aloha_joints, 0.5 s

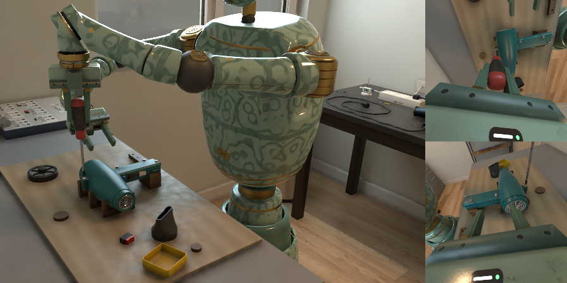R joints 78 62 -88 100 -49 56 -104, 473 -158 120, 0 91 -42, 100 1 1, 56. L joints 101 -12 -64 44 125 -139 -8, 571 -50 250, 0 0 -100, -91 41 0, 29. Torso joints 278. Base. Camera 926 902 586, -58 -72 -37, -79 61 4
[1.769, -0.204, -1.120, 0.763, 2.187, -2.431, -0.140, 0.26, 1.358, 1.076, -1.538, 1.747, -0.849, 0.969, -1.810, 0.50, 0.278, 0.000, 0.000, 0.000]

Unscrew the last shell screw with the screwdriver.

[1.752, -0.227, -1.051, 0.746, 2.149, -2.487, -1.228, 0.01, 1.363, 1.079, -1.537, 1.752, -0.850, 0.969, -1.806, 0.50, 0.276, 0.000, 0.000, 0.000]
